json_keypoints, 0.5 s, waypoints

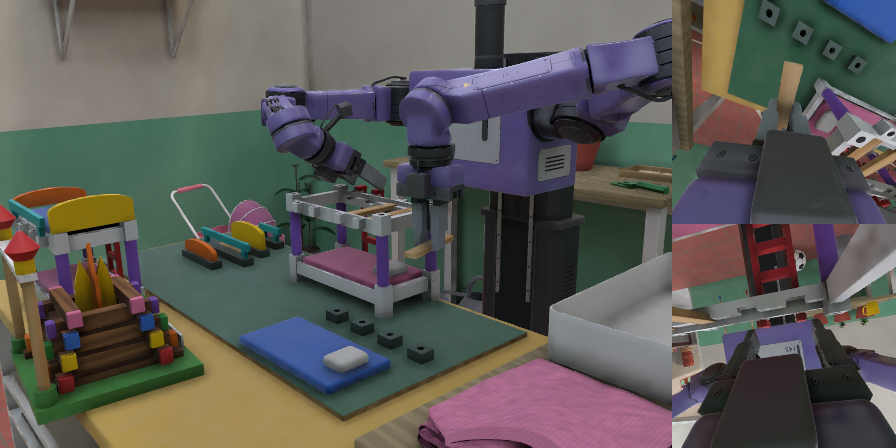R 343 -63 209, -83 -2 -55, 2 -100 0, 76. L 445 218 158, 0 0 -100, 26 -97 0, 20. Base. Camera 1152 918 440, -58 -78 -25, -80 60 -3
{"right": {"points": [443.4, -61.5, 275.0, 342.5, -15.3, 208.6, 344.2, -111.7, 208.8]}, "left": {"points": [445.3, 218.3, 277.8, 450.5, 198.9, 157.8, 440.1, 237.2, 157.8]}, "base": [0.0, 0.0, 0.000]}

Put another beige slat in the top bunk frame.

{"right": {"points": [448.8, -118.7, 339.0, 368.5, -133.6, 248.9, 385.4, -169.7, 248.6]}, "left": {"points": [436.5, 117.1, 357.7, 432.5, 106.3, 237.8, 429.2, 126.0, 237.8]}, "base": [-0.1, 0.0, 0.000]}
